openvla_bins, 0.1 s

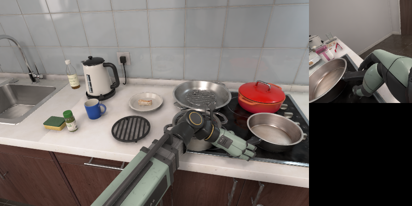R 330 148 691, 71 21 67, 54 46 -71, 41, tips 15 19 124, 21 75 125, 4 74 125, -12 75 122. Camera 583, -6 -83 -55

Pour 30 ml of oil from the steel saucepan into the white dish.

128 128 128 128 128 128 95 128 128 128 128 130 128 128 127 128 128 127 128
